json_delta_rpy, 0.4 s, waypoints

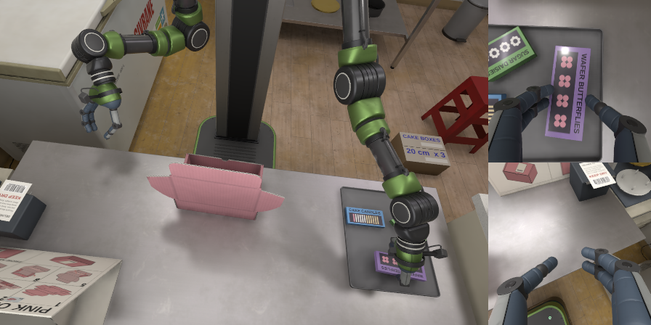R 438 -402 914, 52 -26 -81, -33 -94 8, 36, tips 0 -27 145, 12 26 147, -12 26 147. L 719 505 832, 3 32 -95, 100 -8 0, 49, tips 0 32 145, 12 -31 146, -12 -37 147. Base. Camera 923 21 1624, -52 2 -85, -9 99 8

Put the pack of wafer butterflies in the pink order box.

{"right": {"position": {"x": -0.2, "y": -0.3, "z": -0.1}, "thumb": {"thumb_x": 0.0, "thumb_y": 0.4, "thumb_z": 0.7}, "index": {"index_x": 0.0, "index_y": -0.7, "index_z": -0.1}, "middle": {"middle_x": 0.0, "middle_y": 0.1, "middle_z": 0.0}}, "left": {"position": {"x": -69.1, "y": -142.4, "z": 3.3}, "rotation": {"roll": 2.9, "pitch": -7.2, "yaw": -21.8}, "grip": 0.27, "thumb": {"thumb_x": 0.0, "thumb_y": -8.1, "thumb_z": -2.0}, "index": {"index_x": 0.0, "index_y": 6.6, "index_z": -1.7}, "middle": {"middle_x": 0.0, "middle_y": 9.3, "middle_z": -1.0}}, "base": {"forward": -0.1, "left": 0.0, "turn_left": 0.0}}
